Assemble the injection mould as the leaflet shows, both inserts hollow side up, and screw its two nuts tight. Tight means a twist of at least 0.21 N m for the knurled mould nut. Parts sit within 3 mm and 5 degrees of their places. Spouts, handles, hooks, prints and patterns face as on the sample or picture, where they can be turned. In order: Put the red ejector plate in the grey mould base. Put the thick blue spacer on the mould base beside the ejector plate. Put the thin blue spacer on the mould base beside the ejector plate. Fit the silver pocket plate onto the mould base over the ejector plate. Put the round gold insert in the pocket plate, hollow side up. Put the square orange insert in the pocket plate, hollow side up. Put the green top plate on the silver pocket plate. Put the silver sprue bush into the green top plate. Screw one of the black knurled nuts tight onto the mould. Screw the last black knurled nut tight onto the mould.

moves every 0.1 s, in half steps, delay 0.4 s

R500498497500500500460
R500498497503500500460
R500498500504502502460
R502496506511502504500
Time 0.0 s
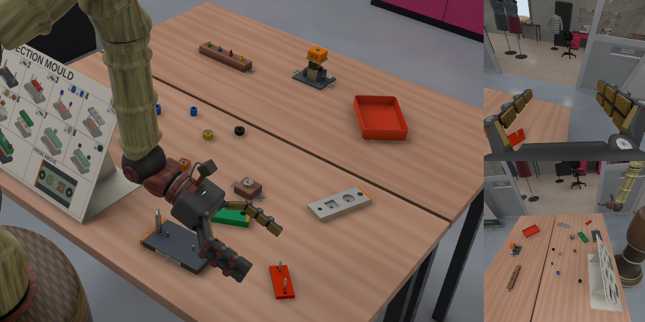C538 R525714463582533453455486412132e453590478

R506498515519504508500
R510498523528510511460
R513498530538514517460
R515498536544516519460
R515498539547520522460
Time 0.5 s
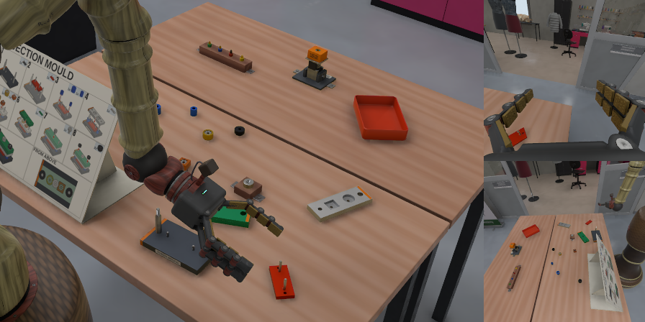C538 R525714463581534453454487412130e452588477

R514498542547522525465
R515498544547526525500
R515498544544528525500
R515498544542528526500
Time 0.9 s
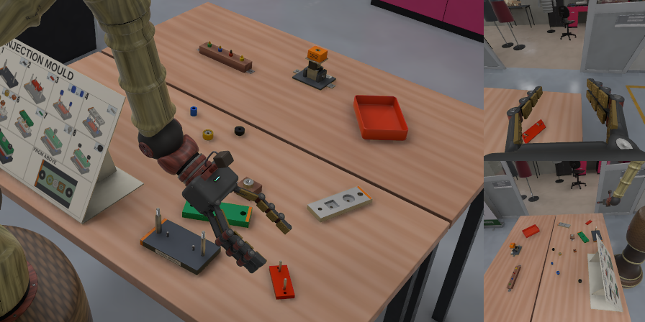C538 R527714470573554458447505415093e449580470

R514498542541530527500
R515498544539532528500
R514498542536534531500
R513500543534534532500
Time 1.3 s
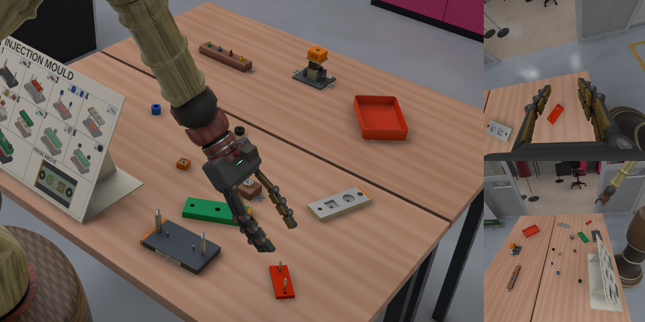C538 R530714479555577467431520430058e449573464

R511498542530534533500
R509500538527534532500
R508498534523530530500
R505500526517524525500
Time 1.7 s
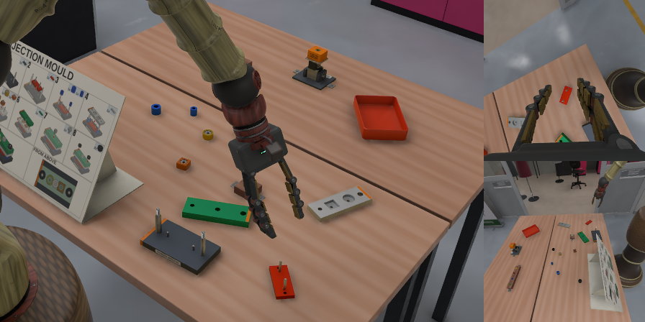C538 R534714489533592481414521454058e455571462

R500498517512516519500
R497498510507508510500
R497498502504504505500
hold
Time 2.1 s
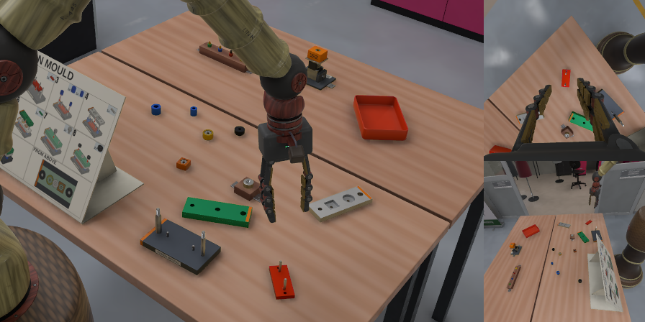C538 R537714497512599493403510476058e464573462

R496498498
hold
hold
hold
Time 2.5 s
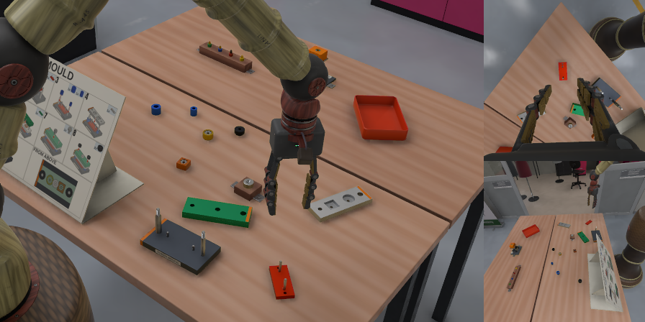C538 R538714501501600500401501486058e468576462

R498496497
R496494495
hold
hold
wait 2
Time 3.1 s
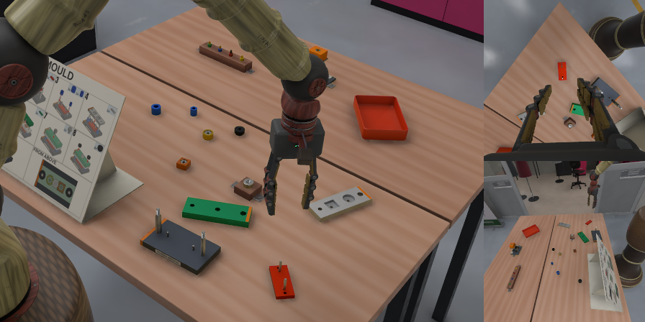C538 R537714501500600500401500487058e468576462

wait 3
R498500497
R498508497e506518505
R498522497e506532505
R499534498e506546505
R499544498e509552506
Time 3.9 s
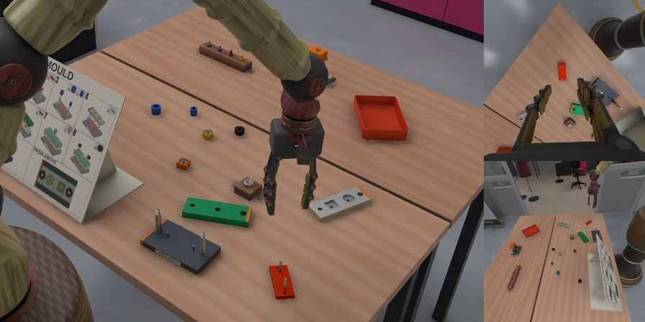C538 R537714501500600500401500487058e468575462

R499554498e512556509
R497550500e510554507
R499542498e506552505
R499540498e506552505
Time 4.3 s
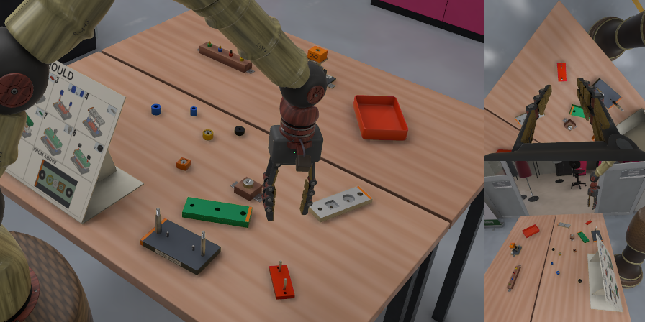C538 R537717500500600500401500487058e468580462

R498540497e506550505
R499540498e508550507
R499540498e506550505
R499542498e506552505
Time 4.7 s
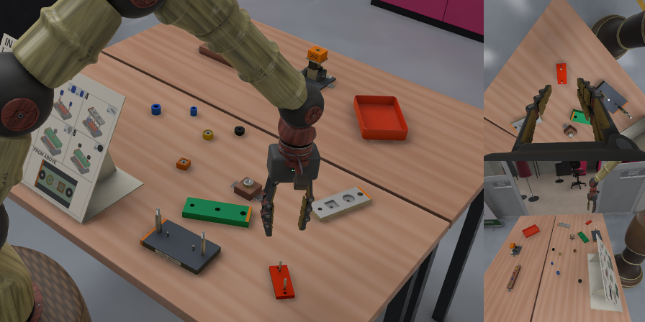C538 R537729501500600500401500487058e469590462

R499540498e505550504
R499540498e506550505
R499540498e506550505
R497540500e506550505
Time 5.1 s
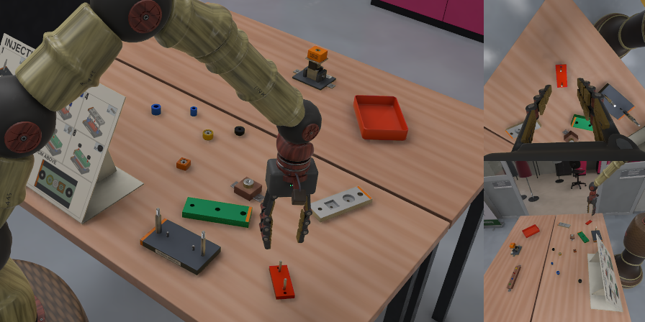C538 R537738500500600500401500487058e469599462

R499538498e506548505
R499534498e505546504
R499526498e501542502
R499514498e501530502
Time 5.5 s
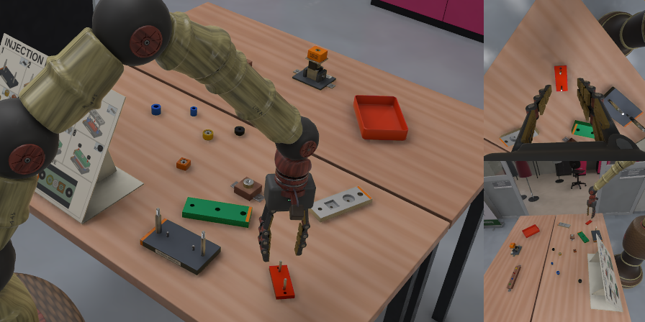C538 R537746500500600500401500487058e469608462

hold
R499496498
hold
hold
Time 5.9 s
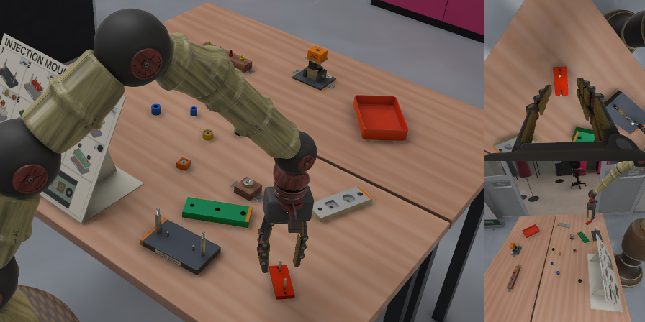C538 R537755500500600500401500487058e468616462

hold
hold
hold
hold
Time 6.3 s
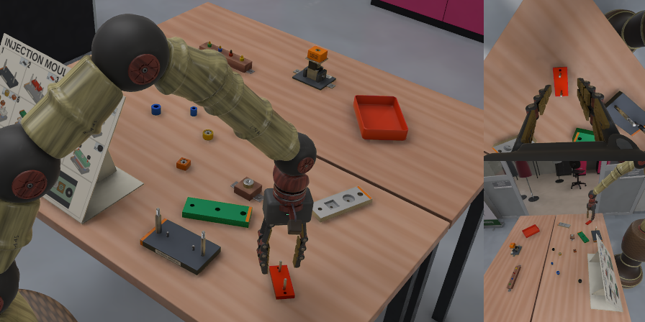C538 R537755500500600500401500487058e468617462

R503504500
R508512504
R510532507500498500500
R509546506
R504554502
R502546499
